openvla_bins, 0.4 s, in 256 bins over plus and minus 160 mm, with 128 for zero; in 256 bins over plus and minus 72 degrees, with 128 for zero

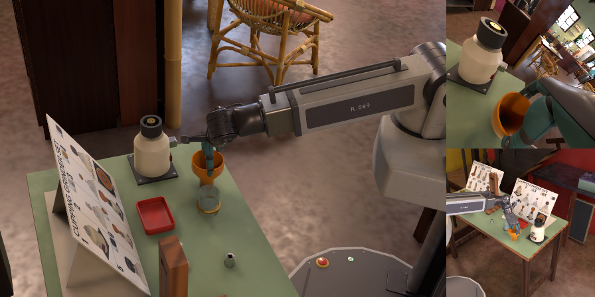R -41 29 1570, -6 76 64, -9 -64 76, 83, tips 15 -4 122, 24 94 122, 6 94 123, -8 28 65, -16 31 56. Camera 1132, 6 -76 -64

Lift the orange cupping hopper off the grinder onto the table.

128 128 129 128 128 128 237 126 104 128 130 143 128 128 136 128 129 128 130 128 128 127
